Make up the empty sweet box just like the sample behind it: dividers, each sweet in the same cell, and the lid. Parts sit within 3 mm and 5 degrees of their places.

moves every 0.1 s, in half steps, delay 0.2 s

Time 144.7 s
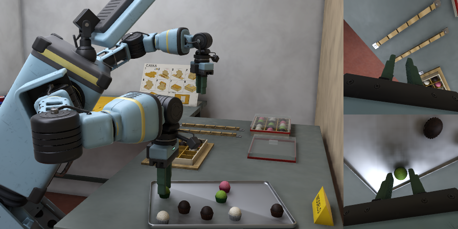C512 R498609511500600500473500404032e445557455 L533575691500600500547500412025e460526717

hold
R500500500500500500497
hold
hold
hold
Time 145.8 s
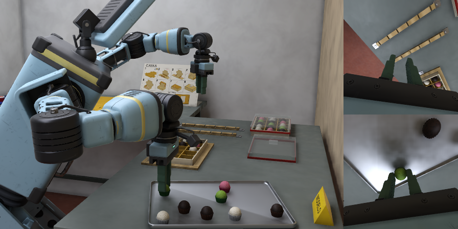C512 R498607511500600500473500404027e445557455 L533575691500600500547500412025e460526717

R514466581e577452532
R518474596
R516480599
R513488600
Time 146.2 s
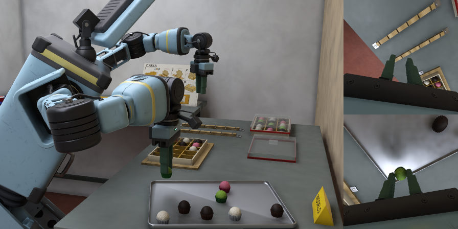C512 R500598522500600500473500404027e456550459 L533575691500600500547500412025e460526717

R513490600e582456567
R513490600e576454576
R515492601
R512494601
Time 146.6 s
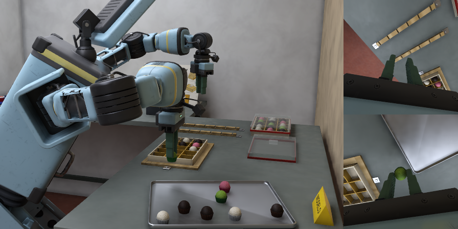C512 R503594544500600500473500404027e475540472 L533575691500600500547500412025e460526717

R512498601
R512498601
R510500600e547482594
R509502602e540482596
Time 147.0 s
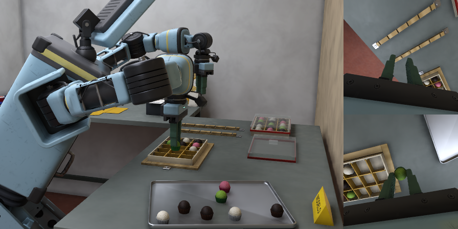C512 R506593566500600500473500404027e491533490 L533575691500600500547500412025e460526717

R509506602e534488597
R509510599
R508514593
R505520577
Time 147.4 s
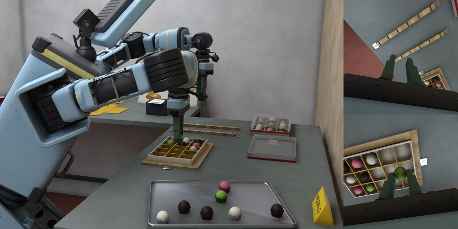C512 R508594588500600500473500404027e500529512 L533575691500600500547500412025e460526717

R504524557
R504526529
R500522510
R500512500
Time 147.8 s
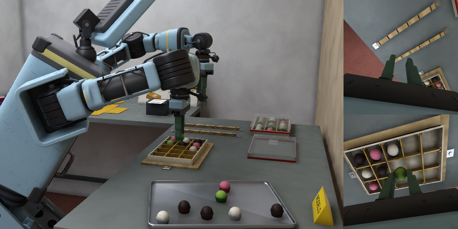C512 R509598605499600500473500404027e504532529 L533575691500600500547500412025e460526717

R500504500
hold
hold
R501504498
R500512497
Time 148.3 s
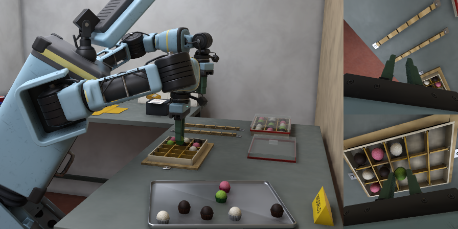C512 R509601607500600501473500404027e505533530 L533575691500600500547500412025e460526717

R500522497
R501526498
R500526500
R499522502
